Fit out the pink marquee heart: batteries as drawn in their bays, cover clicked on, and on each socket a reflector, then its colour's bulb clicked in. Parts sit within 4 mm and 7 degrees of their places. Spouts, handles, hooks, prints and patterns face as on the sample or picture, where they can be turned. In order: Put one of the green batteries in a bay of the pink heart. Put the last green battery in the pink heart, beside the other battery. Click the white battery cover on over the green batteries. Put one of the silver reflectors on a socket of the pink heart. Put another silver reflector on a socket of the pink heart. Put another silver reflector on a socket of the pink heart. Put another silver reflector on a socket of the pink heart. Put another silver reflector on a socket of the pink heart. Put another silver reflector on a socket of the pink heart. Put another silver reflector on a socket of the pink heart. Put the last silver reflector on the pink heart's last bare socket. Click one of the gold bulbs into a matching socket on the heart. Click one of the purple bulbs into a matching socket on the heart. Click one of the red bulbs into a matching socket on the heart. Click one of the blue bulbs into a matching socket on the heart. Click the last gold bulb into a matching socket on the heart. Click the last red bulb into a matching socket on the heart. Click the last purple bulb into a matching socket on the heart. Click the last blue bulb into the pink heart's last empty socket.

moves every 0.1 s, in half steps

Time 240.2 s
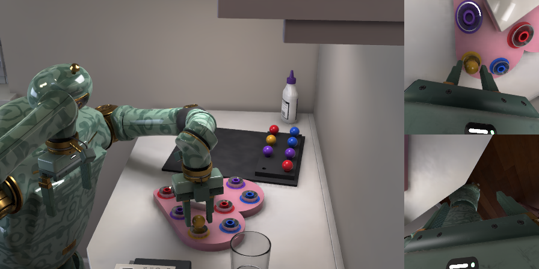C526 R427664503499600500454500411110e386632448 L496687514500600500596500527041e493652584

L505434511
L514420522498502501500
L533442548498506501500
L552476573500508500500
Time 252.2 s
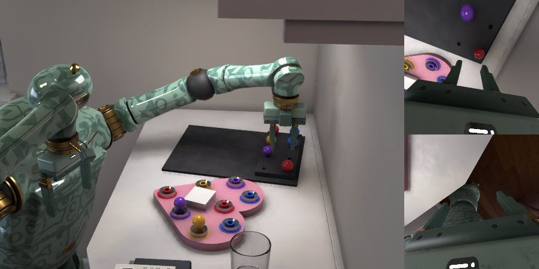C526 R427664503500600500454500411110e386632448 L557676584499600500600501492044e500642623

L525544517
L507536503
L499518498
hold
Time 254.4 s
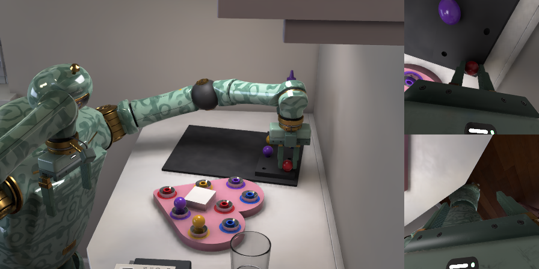C526 R427664503499600500454500411110e386633448 L561692586500600500600500492029e503651628

L498480501500498500500
L493462497500494500500
L477444479500490500500
L458438461500488500500
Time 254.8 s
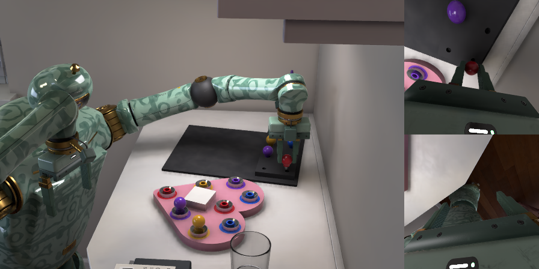C526 R427664503499600500454500411110e386633448 L559686584500600500600500496029e502648627

L440448441500486500500
L427466428500486500500
L422484424500486500500
L419492424500486500500e501504483
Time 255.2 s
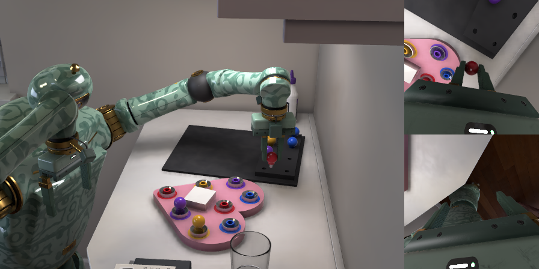C526 R427664503499600500454500411110e386633448 L545678571501600500600499506029e500643625

L418496422498488501500e504508476
L420498421498488501500e503506467
L420498421498486501500e502506458
L419500424500486500500
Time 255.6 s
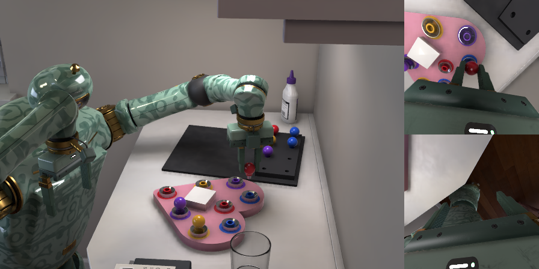C526 R427664503499600500454500411110e386632448 L528677554500600500599500516029e501644618

L422504424500486500500
L428506430500488500500
L450520452498490501500
L476530477498492501500
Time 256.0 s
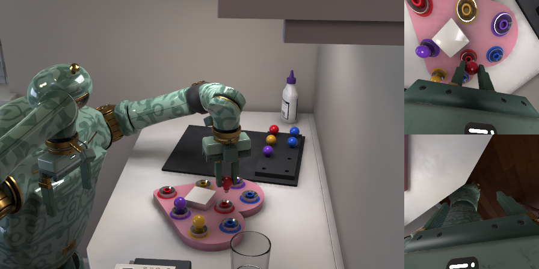C526 R426664503499600500454500411110e386632448 L513679540500600501597499525029e500646609

L494524494
hold
hold
hold
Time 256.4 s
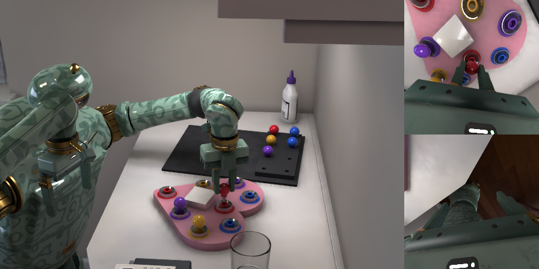C526 R427664503499600500454500411110e386632448 L513682540500600500596500527029e501649609

L500508500
L500516500
L500522500
L500524500
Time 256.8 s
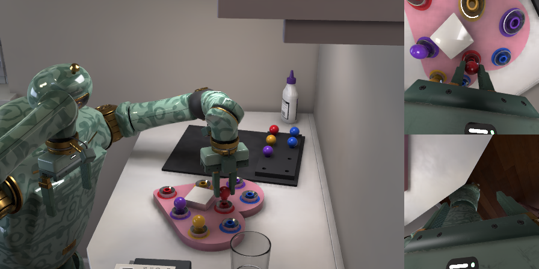C526 R427664503499600500454500411110e386632448 L513685539500600500596500527029e502651609

L498528501
L497528502
L496528505
L496538505
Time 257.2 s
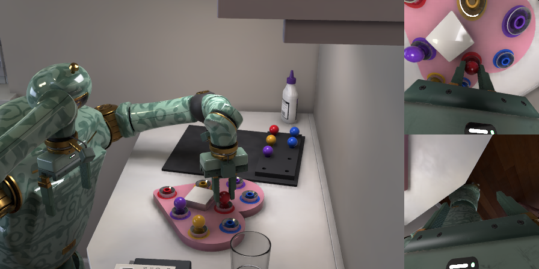C526 R426664503500600500454500411110e386632448 L513688540501600499596499527029e503653610

L496538505
hold
L497524502
L498510501
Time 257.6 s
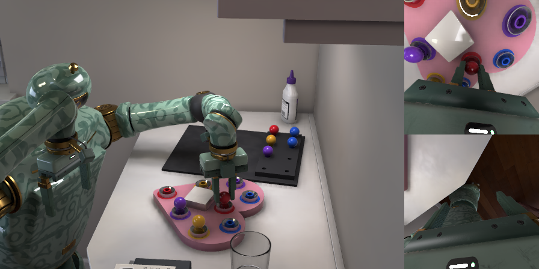C526 R426664503500600500454500411110e386633448 L513688540501600499596499527029e503654610

L500502500504500502500
L500496500
L498494501
hold
